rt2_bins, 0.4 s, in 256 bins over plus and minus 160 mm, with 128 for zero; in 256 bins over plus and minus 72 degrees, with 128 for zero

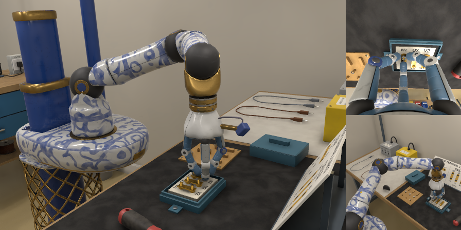R 567 -127 47, 0 0 -100, -47 -88 0, 15, tips 0 -16 147, 14 8 146, -13 8 146. Base. Camera 900 -715 402, -55 78 -31, 83 56 -5

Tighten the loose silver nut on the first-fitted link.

0 128 128 128 128 128 211 227 128 128 128 128 128 128 128 128 128 128 128 128
